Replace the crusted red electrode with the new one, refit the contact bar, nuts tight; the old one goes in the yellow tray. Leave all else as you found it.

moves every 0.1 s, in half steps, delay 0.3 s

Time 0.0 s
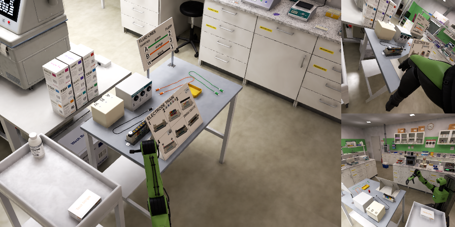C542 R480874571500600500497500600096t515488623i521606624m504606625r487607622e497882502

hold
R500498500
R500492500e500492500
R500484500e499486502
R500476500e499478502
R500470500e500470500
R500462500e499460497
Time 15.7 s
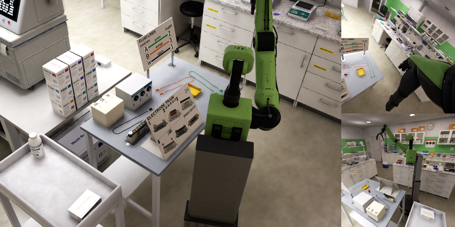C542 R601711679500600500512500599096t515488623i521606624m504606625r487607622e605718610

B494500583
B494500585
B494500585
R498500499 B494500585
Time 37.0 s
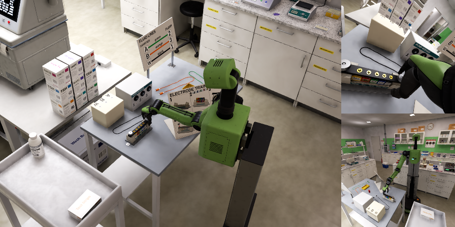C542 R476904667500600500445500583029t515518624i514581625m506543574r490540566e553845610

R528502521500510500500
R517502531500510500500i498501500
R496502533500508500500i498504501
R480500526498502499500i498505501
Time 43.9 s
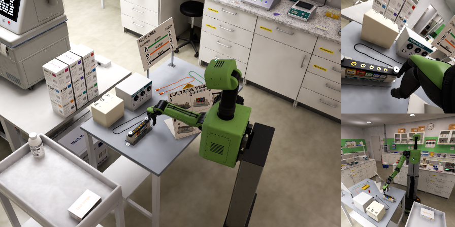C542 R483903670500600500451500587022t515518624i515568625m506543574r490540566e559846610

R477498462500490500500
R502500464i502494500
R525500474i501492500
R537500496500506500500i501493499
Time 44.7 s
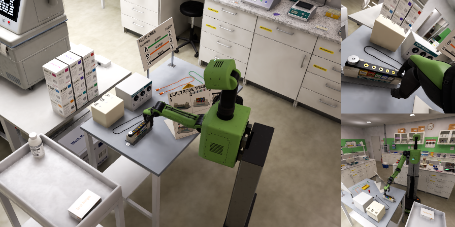C542 R480903664500600500446500584026t515518624i517574625m506543574r490540566e558848608

R471502522498498499500i498507501
R463500506500494500500i499506500
R460496487500490500500i500505500
R471498470500488500500i501499500
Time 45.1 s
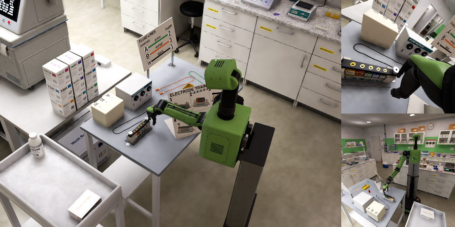C542 R482903671500600500451500587024t515518624i515572625m506543574r490540566e556845611

R490498463500490500500i501495500
R514498469500496500500i501494500
R531500483500502500500i501494500
R534502502500508500500
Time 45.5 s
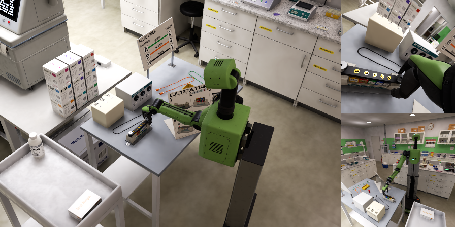C542 R476903669500600500446500584029t515518624i514581625m506543574r490540566e553845610

R531502518500512500500
R518502529500512500500i499503500
R501502533500508500500i499505500
R482500527
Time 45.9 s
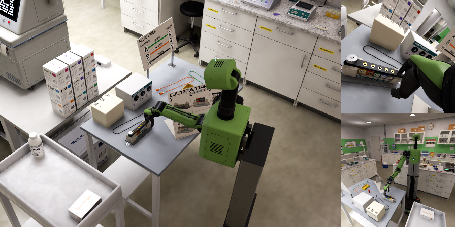C542 R482903665500600500447500585024t515518624i516571625m506543574r490540566e560847609

R467498521500498500500i499505500
R462498518500496500500
R466498518500496500500
R480498511i501499500
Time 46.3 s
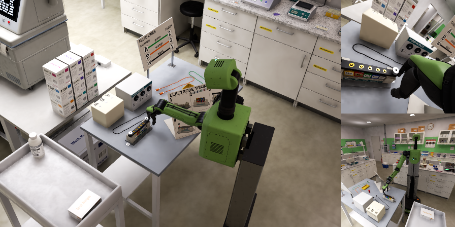C542 R483903671500600500451500587026t515518624i515574625m506543574r490540566e557846611

Ri501498500
hold
hold
hold
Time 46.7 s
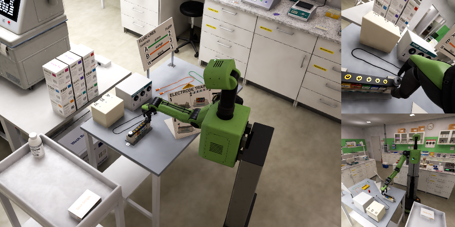C542 R475903674500600500449500586027t515518624i514577625m506543574r490540566e549842613

hold
R499500502t500501500i500499500
R498498504t501506500i501494500m500500498r500500498
Rt501504500i500496500m500501500r500500499
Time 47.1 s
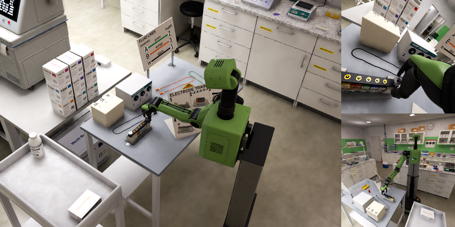C542 R476903674500600500449500586026t515518624i515576625m506543574r490540566e549842613

Rt500504500i499496500
Rt500503500i499496500m500500501r500500501
Rt500503500
Rt500503500i500495500
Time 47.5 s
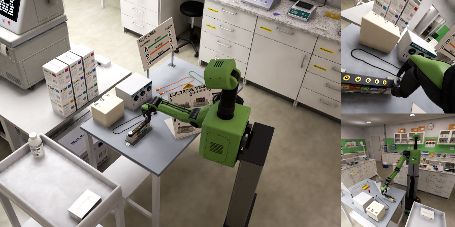C542 R475903675500600500449500586020t515522624i516572625m506544573r490540565e549842613

Rt500504500i500495500
Ri500495500
Rt500504500i501495500
Rt499500500i500499500
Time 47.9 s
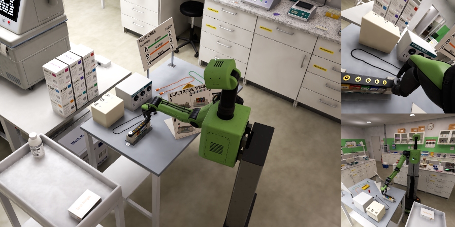C542 R475903675500600500449500586016t515525624i515568625m506543574r490540566e549842613

Rt500504499i501495499m500500499r500500499
Rt501509498i501491497m500500497r500500497
Rt501511497i501489496
Ri501490497m500500497r500500497
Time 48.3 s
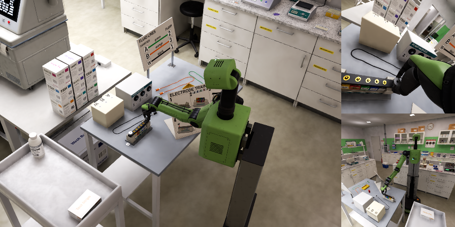C542 R475903675500600500449500586012t515527624i515565626m506543574r490540566e549842613

Rt501512497i501489497m500500497r500500497
Rm500500497
Ri502489497m500500497r500500497
R500496500
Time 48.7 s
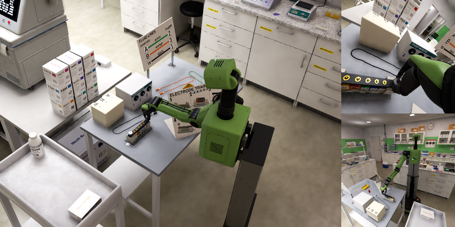C542 R475903675500600500449500586010t515528624i515563625m506544571r490540563e549842613

R500484500m500500497r500501497
R500472500503500499500
R501478498m500500497r500501498
R501492498
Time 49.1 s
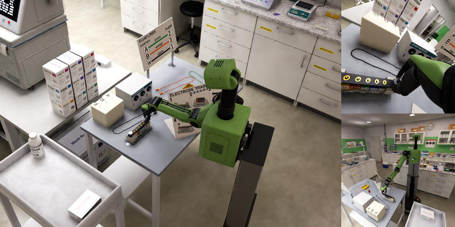C542 R475902675500600500449500586010t515528624i516563625m506544567r490540559e549842613

Rm500501498r500501498
hold
R500496500
R503480499500502500500
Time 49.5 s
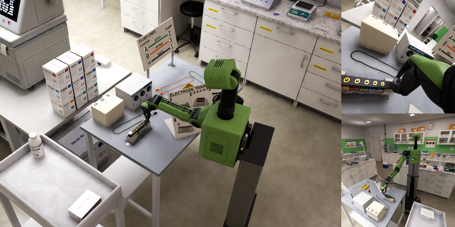C542 R476899675500600501449499586010t515528624i516563625m507544564r490542557e550842613

R509466495501502498500
R530468480503502497500
R554484467505500498500
R565526461
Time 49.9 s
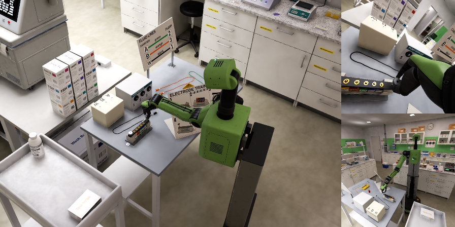C542 R476896675501600501450499587011t515528624i516563625m507545563r490542556e551842613

R562566462500498500500
R550588469497496501500t502509498i501491498r500501500
R536590478497496503500t502506499i500494499
R521576487t502505499i500495499m500500501r500500502
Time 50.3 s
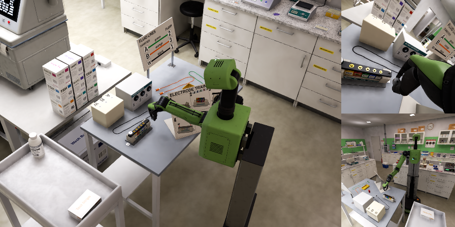C542 R488897668502600504450498586011t515528624i516563625m507545563r490542556e563847611

R509560493496498500500m500500502
R502544496t500507499i501493498r500499502
R501532498i501492498
R500516500t500508498
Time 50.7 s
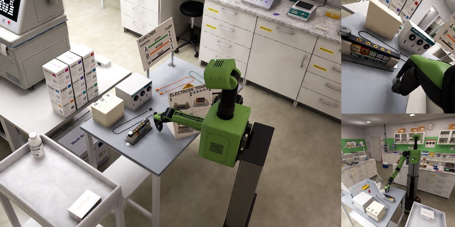C542 R495915664500600501448499585011t517528624i515564626m507545564r490543557e571850607

R500504500500500500500m500500499r500500499
Rt500506498i501494498
Rt500504499i501495499m500500501r500501500
Rt500503499i501496499m500500501r500500501
